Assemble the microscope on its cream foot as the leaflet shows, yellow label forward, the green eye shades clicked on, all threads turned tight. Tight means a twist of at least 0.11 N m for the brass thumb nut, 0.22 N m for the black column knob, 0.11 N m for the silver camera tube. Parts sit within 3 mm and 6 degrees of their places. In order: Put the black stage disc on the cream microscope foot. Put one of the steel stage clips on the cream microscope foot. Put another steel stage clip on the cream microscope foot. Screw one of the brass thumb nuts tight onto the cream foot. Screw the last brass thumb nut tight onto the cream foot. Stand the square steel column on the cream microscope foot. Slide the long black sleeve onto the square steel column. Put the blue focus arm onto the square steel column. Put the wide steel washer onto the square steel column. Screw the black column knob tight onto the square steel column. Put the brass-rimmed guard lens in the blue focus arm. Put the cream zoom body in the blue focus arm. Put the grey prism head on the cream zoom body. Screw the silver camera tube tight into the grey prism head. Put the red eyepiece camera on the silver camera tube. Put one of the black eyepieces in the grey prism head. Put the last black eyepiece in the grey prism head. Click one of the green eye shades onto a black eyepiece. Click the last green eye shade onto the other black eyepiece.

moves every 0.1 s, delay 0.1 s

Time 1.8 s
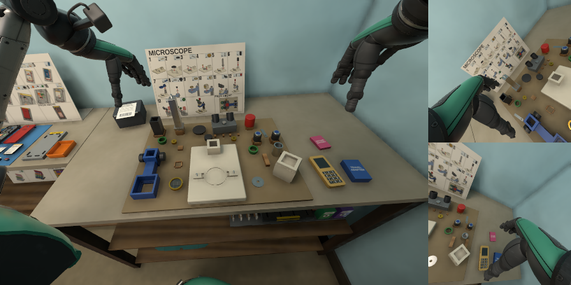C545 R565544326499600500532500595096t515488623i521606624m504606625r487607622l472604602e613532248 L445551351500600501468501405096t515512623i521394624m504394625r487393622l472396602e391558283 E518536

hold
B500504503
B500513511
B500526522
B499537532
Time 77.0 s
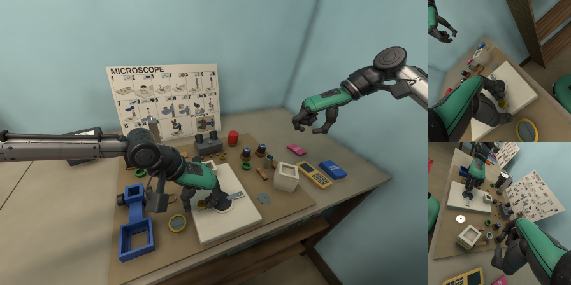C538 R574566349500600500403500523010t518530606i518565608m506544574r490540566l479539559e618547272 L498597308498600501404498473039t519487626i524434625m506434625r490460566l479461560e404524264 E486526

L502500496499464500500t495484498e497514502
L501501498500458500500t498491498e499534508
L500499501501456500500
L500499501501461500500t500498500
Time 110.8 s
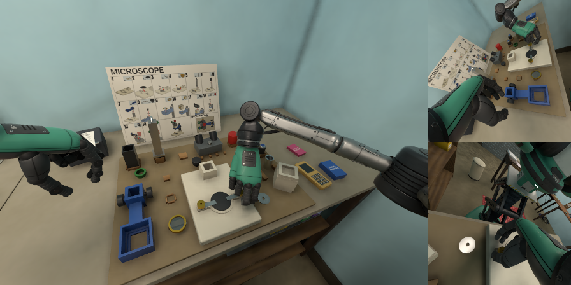C538 R529598318500600500490500401024t515527625i524566625m506566625r490540566l478539559e594553295 L442566298498600500442499419028t515475624i524432625m507432625r490460566l478461559e375531213 E486526

R469499505501493499500e470491516
R473500493501494500500t499499500e479496511
R486500485501494500500
R505500490
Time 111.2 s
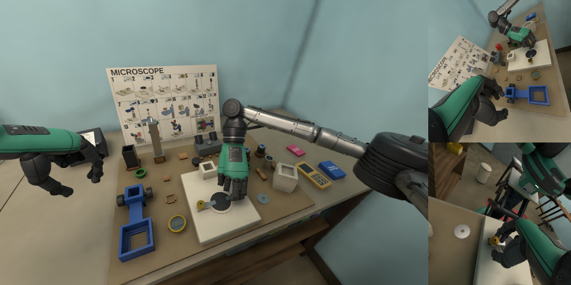C537 R520598321500600500500500400025t515528624i524569626m506566625r490540566l478539559e585549300 L442566298498600500442499419028t515475624i524432625m507432625r490460566l478461559e376531214 E486526

R518499500
R516499504
hold
hold
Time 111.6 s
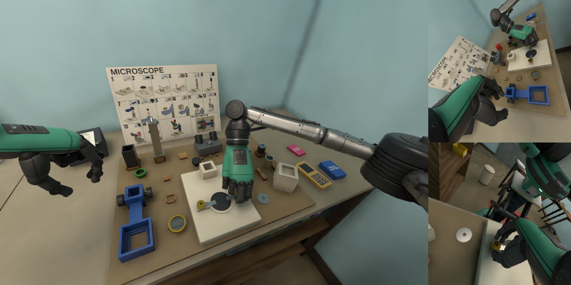C538 R524598319500600500503500400024t515527624i524566625m506566625r490540566l478539559e588549298 L442566298498600500442499419028t515475624i524432625m507432625r490460566l478461559e375531213 E486526

hold
hold
hold
R500500506e495495503
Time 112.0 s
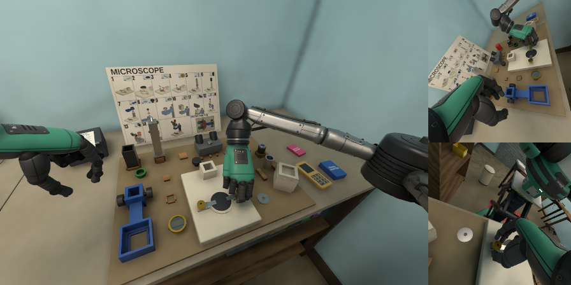C538 R524598319500600500503500400024t515527624i524566625m506566625r490540566l478539559e588549298 L442566298498600500442499419028t515475624i524432625m507432625r490460566l478461559e376531213 E486526

R498500511e490491506
R487499504e487493507
R480499492e488498505
R490500484i498494499
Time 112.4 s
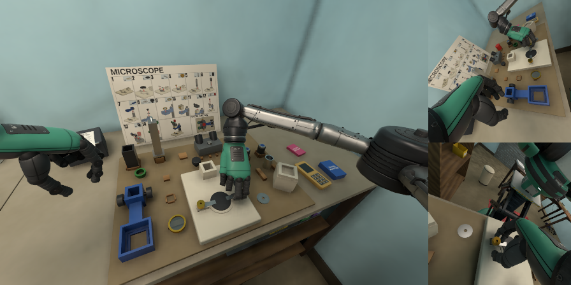C538 R521598321500600500503500400026t515527624i525571626m506566625r490540566l478539559e585546300 L442565298498600500442499419028t515475624i524432625m507432625r490460566l478461559e375531214 E486526

R510500483
R526500491500500501500
R531499503i500501500
R521500512t506505500
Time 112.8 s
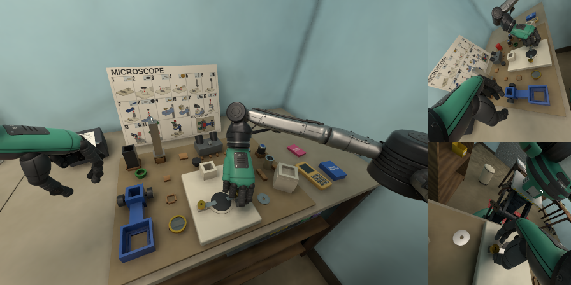C537 R525598317499600501503501400028t510522625i523565625m506566625r490540566l478539559e589547298 L442566298498600500442499419028t515475624i524432625m507432625r490460566l478461559e376531213 E486526

R502500516
R481499511t501502500
R469499502e474499513
R473500491t499499500
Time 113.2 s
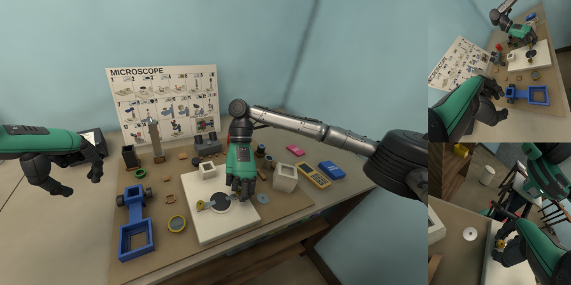C537 R524598322500600500503500400026t516528624i524568625m507571626r490540566l478539559e588547299 L442566298498600500442499419028t515475624i524432625m507432625r490460566l478461559e375531214 E486526

R487500484i499495499
R510499484
R527499490i500499500
R530499503
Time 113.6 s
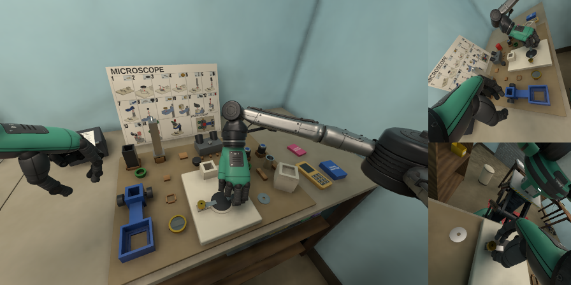C538 R522598316500600501503501400025t512526624i523566625m506566625r490540566l478539559e587547299 L442565298498600500442499419028t515475624i524432625m507432625r490460566l478461559e376531213 E486526

R522500513t506505499
R500500516t504506499
R480500512t501502500
R470500501e475499512
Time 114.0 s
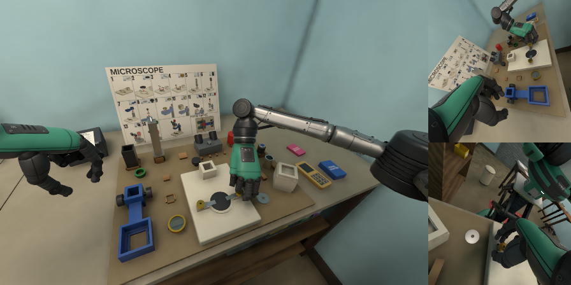C538 R527598321500600500503500400025t516528624i523566625m507569626r490540566l478539559e590547298 L442565298498600500442499419028t515475624i524432625m507432625r490460566l478461559e375531213 E486526

R471500491
R488500485m500496499
R508500483i499497499m500499500
R516499494i500499500
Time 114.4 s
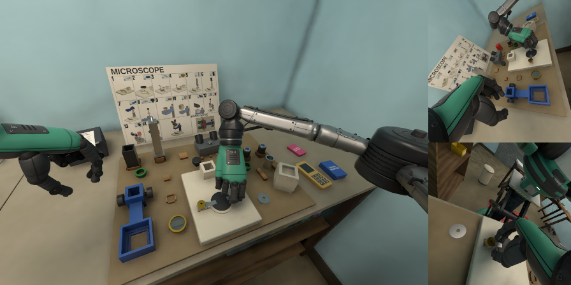C538 R520598318500600500503500400023t515528624i524566625m506565625r490540566l478539559e585547300 L442566298498600500442499419028t515475624i524432625m507432625r490460566l478461559e376531213 E486526

R513499507m500501500
R507500508t503501500
R503500503
hold
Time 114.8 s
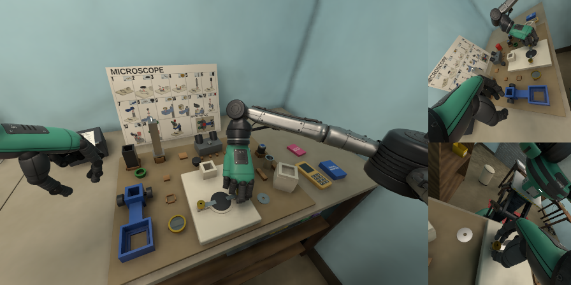C538 R524598319499600500503500400023t515527624i524566625m506566625r490540566l478539559e588547299 L442566298498600500442499419028t515475624i524432625m507432625r490460566l478461559e376531213 E486526

hold
hold
R500500499t500505500i500495500m500496500
R500501499500501500500
R500501499500502500500t500505500i500495500m500496500
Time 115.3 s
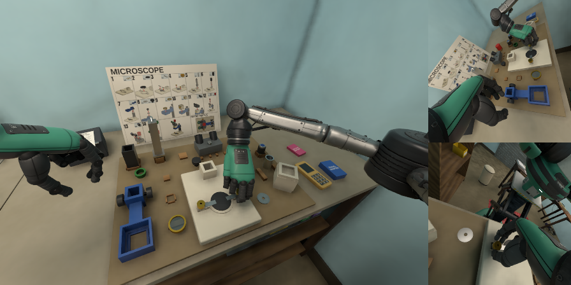C538 R524598319500600500503500400019t515530624i524563625m506564625r490540566l478539559e588547299 L442565298498600500442499419028t515475624i524432625m507432625r490460566l478461559e376531213 E486526

R500500499500503500500t499500500i500495500m500496500
R500500499500508500500t500505498i500497499m500498499
R500500499500514500500t502517494i498493497m500494497r500500497l501500498
R500500500500522500500t503528489i497488495m499489495e513498493
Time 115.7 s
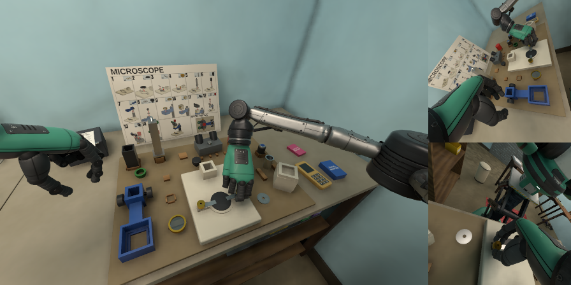C538 R524598319500600500497500400015t515531625i524560626m506562625r490540566l478539559e589547298 L442565298498600500442499419028t515475624i524432625m507432625r490460566l478461559e376531213 E486526

R500499500501529500500t504530487i497486494m499487494r500500497l501500497
R501499499501533500500t504529488i498485494r500500497
R501499499501533501500t504527488r500500497l500500498
R501498499501533501500i497485494r500500497l500500498
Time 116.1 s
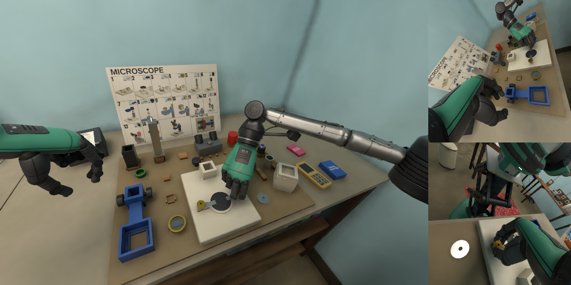C538 R524598319500600500454501411011t515534624i524560625m505561624r490540562l479540556e596547294 L442566298498600500442499419028t515475624i524432625m507432625r490460566l478461559e376531213 E486526

R501498499500533501500r500500497l500500498
R501498499500533501500e522494481
R501498500501533500500r500501497l500501498
R501498499501534500500
